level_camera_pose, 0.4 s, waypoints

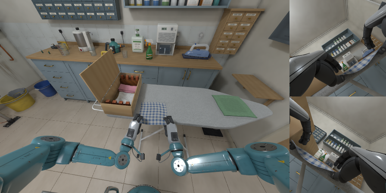R 123 506 318, -11 49 87, 6 -87 50, 20, tips 15 29 124, 21 64 125, 4 65 125. L -25 506 329, 31 49 82, -6 87 -50, 19, tips 15 -30 124, 21 -64 125, 4 -64 126. Base. Head 6 43. Camera 1396, 0 68 73, 100 0 0
R531627330489549587506413550020t500500500i500500500m500500500 L494627332531549582494587450019t500500500i500500500m500500500 B500500500 E500500

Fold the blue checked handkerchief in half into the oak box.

R531627329489549587506413550016t500501500i500498500m500499500 L494627332530549582494587450016i500501500m500501499
